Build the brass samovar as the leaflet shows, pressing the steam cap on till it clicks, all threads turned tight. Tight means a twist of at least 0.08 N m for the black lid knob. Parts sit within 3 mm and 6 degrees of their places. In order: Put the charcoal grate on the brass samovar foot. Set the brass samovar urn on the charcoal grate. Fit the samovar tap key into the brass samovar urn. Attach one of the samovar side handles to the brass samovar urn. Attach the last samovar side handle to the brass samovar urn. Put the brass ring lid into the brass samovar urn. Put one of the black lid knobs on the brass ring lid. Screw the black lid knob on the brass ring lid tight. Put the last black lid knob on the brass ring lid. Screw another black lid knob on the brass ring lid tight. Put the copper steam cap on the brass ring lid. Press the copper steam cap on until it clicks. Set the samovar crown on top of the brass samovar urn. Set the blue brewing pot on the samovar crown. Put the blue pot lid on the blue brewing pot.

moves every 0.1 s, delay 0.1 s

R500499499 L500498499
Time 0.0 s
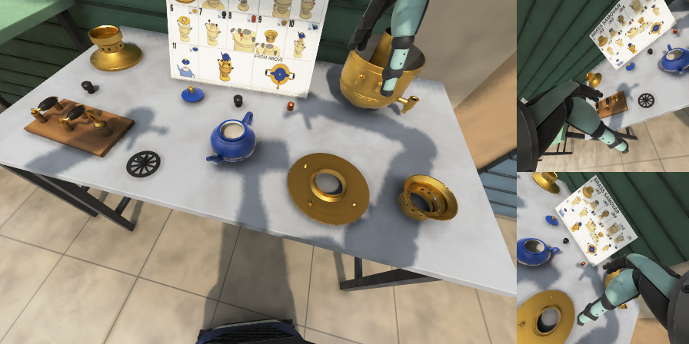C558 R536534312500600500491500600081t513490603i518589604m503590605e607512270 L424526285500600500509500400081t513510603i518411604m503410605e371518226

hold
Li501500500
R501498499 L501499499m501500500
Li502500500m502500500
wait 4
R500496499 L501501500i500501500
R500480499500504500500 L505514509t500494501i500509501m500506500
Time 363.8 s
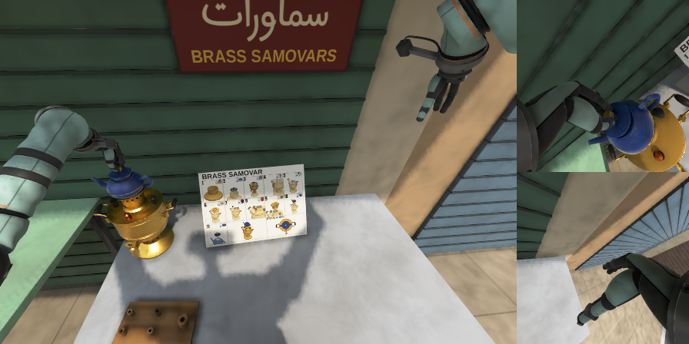C537 R596542361500600500581499558081t513490603i518589604m503590605e606512279 L393592377500600500517500401009t512474604i520452606m505453605e395572285

hold
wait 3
Lt501497499i500502499m500501499
Lt501500500i500499500m500501500
Lt500501500m500499500
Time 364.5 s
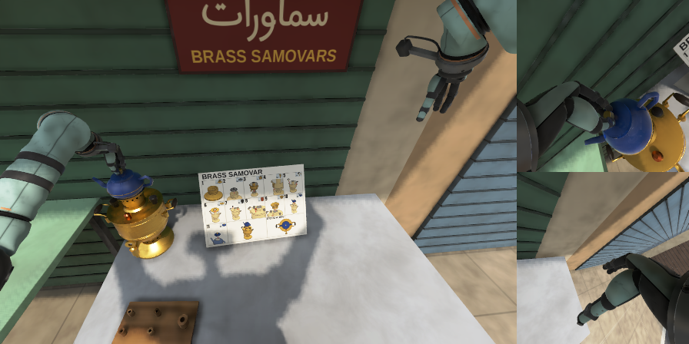C537 R596542361500600500581499558081t513490603i518589604m503590605e606512279 L393593377500600500517500401010t512475604i520452606m505453605e395573285

Lt500501500i500498500m500498500
Lt500502500i500498500m500497500
Lt500503500i500497500m500497500
Lt500508500i500489500m500490500
Lt501506500m500490500
Lt501503500
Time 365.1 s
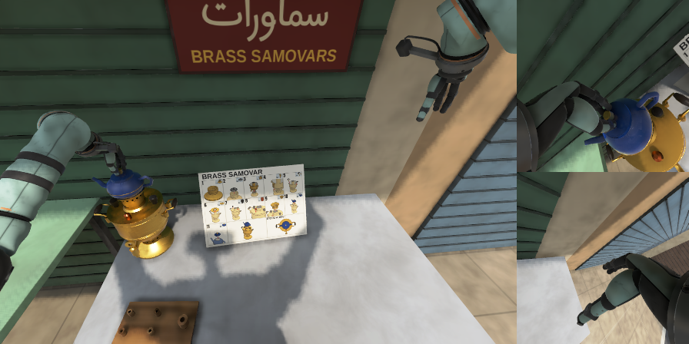C537 R596542361500600500581499558081t513490603i518589604m503590605e606512279 L393594377500600500517500401019t512479605i520447606m505447605e395573284

hold
hold
hold
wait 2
L500488498t500505500i500495500m501495500
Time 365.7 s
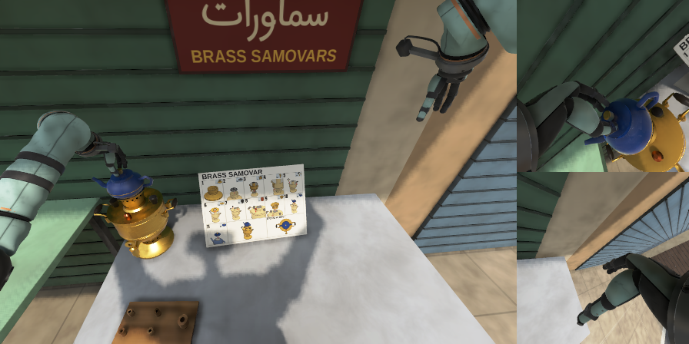C537 R596541361500600500581499558081t513490603i518589604m503590605e606512279 L393594377500600500517500401030t513482605i520440606m505440605e395573284

L499477497t500510500i500490500m501489500
L493472489t500515500i500485500m500485500
L484473479t500517500i500483500m500483500
L477480470t500518499i499485500m500482500
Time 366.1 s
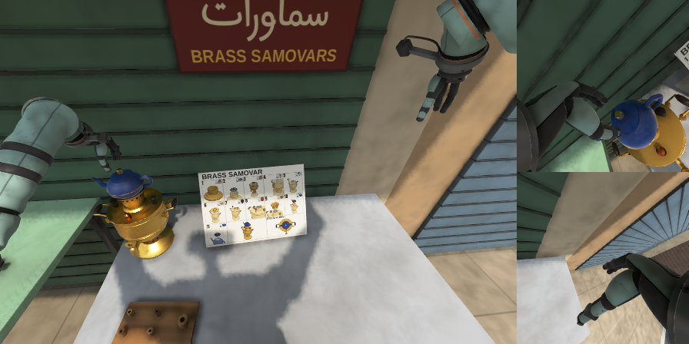C537 R596542361500600500581500558081t513490603i518589604m503590605e606512279 L391585374500600500517500401054t513494605i520427606m505427605e393570284

L472487465t500514498i500487498m500486499
L470491463m500492499
L471493463i500497499m500497500
L473495466
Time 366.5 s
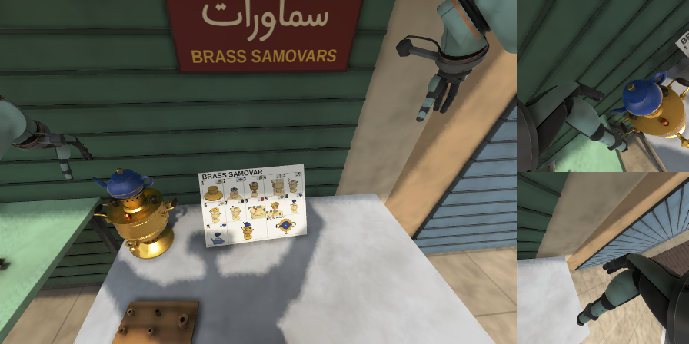C537 R596541361500600500581499558081t513490603i518589604m503590605e607512279 L379579360500600501517501401081t512509603i520414605m506411605e383571274

L477496470
L487497482
hold
hold
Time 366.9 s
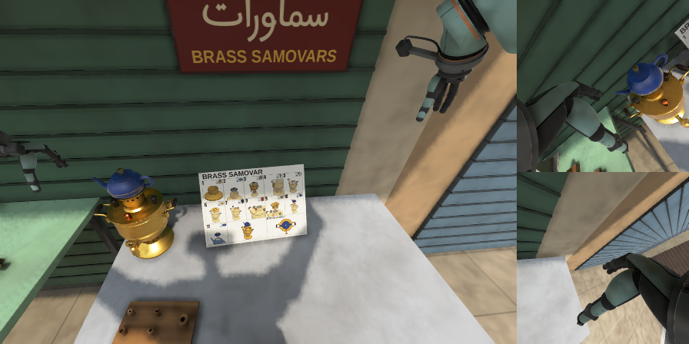C537 R596541361500600500581499558081t513490603i518589604m503590605e607512279 L371578350500600500517500401081t513510603i520411604m506411605e376571264

hold
hold
L500498498
hold
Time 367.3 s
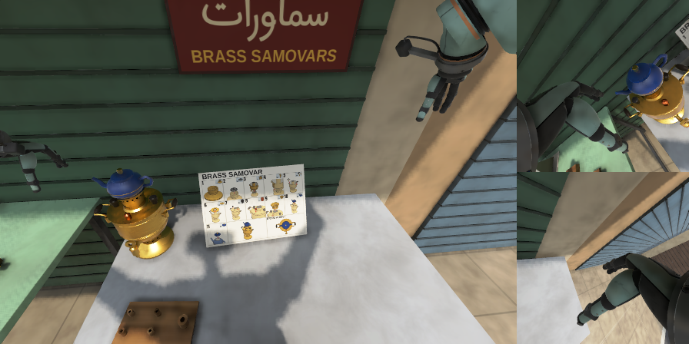C537 R596542361500600500581499558081t513490603i518589604m503590605e606512279 L371579350500600500517500401081t513510603i520411604m506411605e376571264

hold
hold
hold
hold
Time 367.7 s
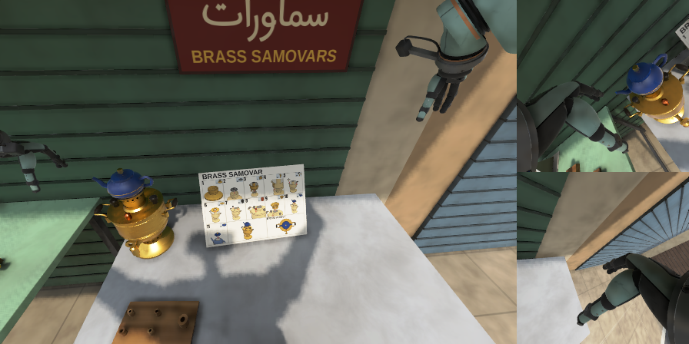C537 R596541361500600500581499558081t513490603i518589604m503590605e607512279 L371578350500600500517500401081t513510603i520411604m506411605e376571264

hold
hold
hold
hold
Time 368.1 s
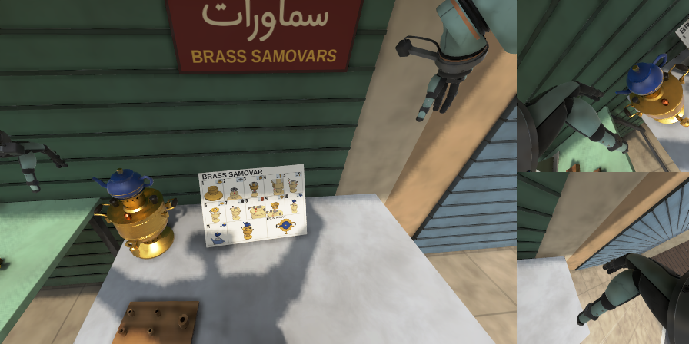C537 R596541361500600500581499558081t513490603i518589604m503590605e607512279 L371578350500600500517500401081t513510603i520411604m506411605e376571264

hold
hold
hold
hold
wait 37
done
